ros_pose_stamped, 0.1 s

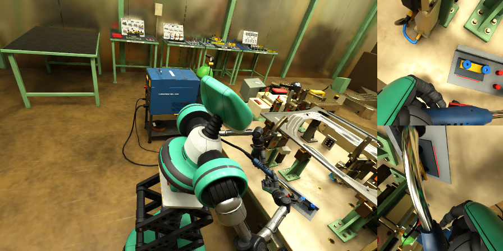R 553 47 816, 13 91 39, 9 38 -92, 42, tips 15 8 124, 15 87 125, 6 44 72, -10 40 63, -22 39 58. L 528 93 839, 8 -79 -61, -33 -60 73, 27, tips 15 -26 124, 21 -68 125, 4 -69 126, -13 -67 122, -28 -66 109. Base. Camera -218 -621 1631, 25 80 -55, 97 -20 15
right_pose: {position: {x: 0.5530, y: 0.0469, z: 0.8164}, orientation: {x: -0.553, y: 0.031, z: -0.075, w: 0.829}}
right_gripper: {position: 0.0419}
right_thumb: {thumb_x: 0.0152, thumb_y: 0.0085, thumb_z: 0.1241}
right_index: {index_x: 0.0149, index_y: 0.0869, index_z: 0.1254}
right_middle: {middle_x: 0.0063, middle_y: 0.0439, middle_z: 0.0721}
right_ring: {ring_x: -0.0101, ring_y: 0.0399, ring_z: 0.0626}
right_little: {little_x: -0.0216, little_y: 0.0395, little_z: 0.0578}
left_pose: {position: {x: 0.5283, y: 0.0932, z: 0.8389}, orientation: {x: 0.886, y: -0.131, z: 0.111, w: 0.430}}
left_gripper: {position: 0.0271}
left_thumb: {thumb_x: 0.0146, thumb_y: -0.0265, thumb_z: 0.1242}
left_index: {index_x: 0.0210, index_y: -0.0683, index_z: 0.1251}
left_middle: {middle_x: 0.0044, middle_y: -0.0689, middle_z: 0.1260}
left_ring: {ring_x: -0.0128, ring_y: -0.0670, ring_z: 0.1220}
left_little: {little_x: -0.0281, little_y: -0.0660, little_z: 0.1091}
base: {forward: 0.0000, left: 0.0000, turn_left: 0.000}

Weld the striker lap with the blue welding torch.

right_pose: {position: {x: 0.5528, y: 0.0467, z: 0.8166}, orientation: {x: -0.553, y: 0.031, z: -0.075, w: 0.829}}
right_gripper: {position: 0.0397}
right_thumb: {thumb_x: 0.0152, thumb_y: 0.0087, thumb_z: 0.1242}
right_index: {index_x: 0.0149, index_y: 0.0840, index_z: 0.1254}
right_middle: {middle_x: 0.0063, middle_y: 0.0433, middle_z: 0.0743}
right_ring: {ring_x: -0.0101, ring_y: 0.0403, ring_z: 0.0660}
right_little: {little_x: -0.0213, little_y: 0.0395, little_z: 0.0582}
left_pose: {position: {x: 0.5284, y: 0.0942, z: 0.8398}, orientation: {x: 0.890, y: -0.121, z: 0.111, w: 0.424}}
left_gripper: {position: 0.0120}
left_thumb: {thumb_x: 0.0223, thumb_y: -0.0589, thumb_z: 0.1121}
left_index: {index_x: 0.0198, index_y: -0.0586, index_z: 0.1223}
left_middle: {middle_x: 0.0049, middle_y: -0.0490, middle_z: 0.1161}
left_ring: {ring_x: -0.0115, ring_y: -0.0621, ring_z: 0.1208}
left_little: {little_x: -0.0287, little_y: -0.0639, little_z: 0.1087}
